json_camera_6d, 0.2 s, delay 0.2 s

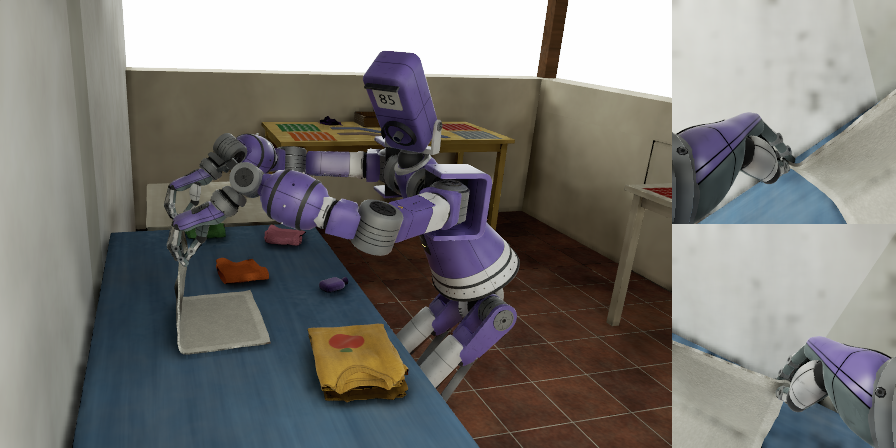R -403 -15 1564, -15 99 8, -94 -12 -32, 0, tips 15 44 122, 23 57 125, 5 54 124, -13 52 122. L -328 73 1320, -20 94 28, 94 11 31, 0, tips 14 -48 121, 25 -54 126, 5 -53 124, -13 -49 122. Base. Camera 1560, 5 -94 -32
{"right": {"position": [-0.403, -0.015, 1.564], "rotation": [0.309, 0.119, -0.943, -0.939, -0.116, -0.323], "gripper": 0.000, "thumb": [0.015, 0.044, 0.122], "index": [0.023, 0.057, 0.125], "middle": [0.005, 0.054, 0.124], "ring": [-0.013, 0.052, 0.122]}, "left": {"position": [-0.328, 0.073, 1.320], "rotation": [-0.264, -0.325, 0.908, 0.943, 0.113, 0.314], "gripper": 0.000, "thumb": [0.014, -0.048, 0.121], "index": [0.025, -0.054, 0.126], "middle": [0.005, -0.053, 0.124], "ring": [-0.013, -0.049, 0.122]}, "base": [0.000, 0.000, 0.000]}

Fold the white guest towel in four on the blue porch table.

{"right": {"position": [-0.390, -0.007, 1.573], "rotation": [0.308, 0.127, -0.943, -0.937, -0.131, -0.324], "gripper": 0.000, "thumb": [0.019, 0.066, 0.111], "index": [0.020, 0.041, 0.118], "middle": [0.005, 0.049, 0.121], "ring": [-0.013, 0.053, 0.122]}, "left": {"position": [-0.313, 0.081, 1.329], "rotation": [-0.268, -0.326, 0.906, 0.938, 0.128, 0.323], "gripper": 0.000, "thumb": [0.018, -0.067, 0.112], "index": [0.020, -0.039, 0.119], "middle": [0.005, -0.047, 0.121], "ring": [-0.013, -0.050, 0.122]}, "base": [0.000, 0.000, 0.000]}
